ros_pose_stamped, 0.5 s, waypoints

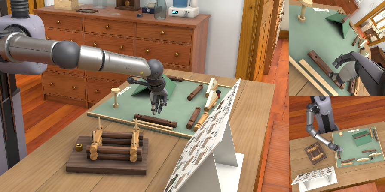R 585 -55 58, -4 -15 -99, 25 96 -15, 21, tips 13 23 104, 20 57 105, 6 56 105, -8 34 55. Base. Camera 745 -1316 643, -15 91 -38, 99 17 2
pose: {position: {x: 0.5853, y: -0.0549, z: 0.0576}, orientation: {x: -0.127, y: -0.989, z: 0.075, w: 0.010}}
gripper: {position: 0.0210}
thumb: {thumb_x: 0.0130, thumb_y: 0.0228, thumb_z: 0.1038}
index: {index_x: 0.0199, index_y: 0.0566, index_z: 0.1051}
middle: {middle_x: 0.0055, middle_y: 0.0562, middle_z: 0.1049}
ring: {ring_x: -0.0081, ring_y: 0.0339, ring_z: 0.0546}
base: {forward: 0.0000, left: 0.0000, turn_left: 0.000}

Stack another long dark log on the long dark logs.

pose: {position: {x: 0.5847, y: -0.0549, z: 0.0242}, orientation: {x: -0.128, y: -0.989, z: 0.075, w: 0.010}}
gripper: {position: 0.0238}
thumb: {thumb_x: 0.0129, thumb_y: 0.0210, thumb_z: 0.1042}
index: {index_x: 0.0199, index_y: 0.0574, index_z: 0.1051}
middle: {middle_x: 0.0055, middle_y: 0.0573, middle_z: 0.1053}
ring: {ring_x: -0.0081, ring_y: 0.0334, ring_z: 0.0551}
base: {forward: 0.0000, left: -0.0001, turn_left: 0.000}
